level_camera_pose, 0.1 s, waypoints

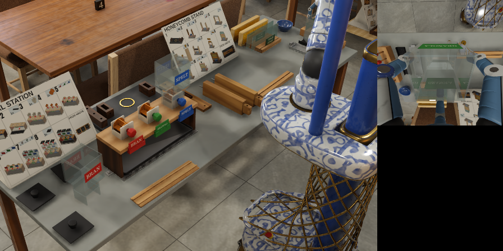R 639 1060 2147, 2 100 1, -96 2 -29, 107, tips 0 -63 147, 54 32 147, -50 29 147. Base. Camera 1342, 1 62 79, 100 -1 0
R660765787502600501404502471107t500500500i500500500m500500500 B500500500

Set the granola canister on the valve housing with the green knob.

R649751771501600500404501473092t500526499i469476496m530483495
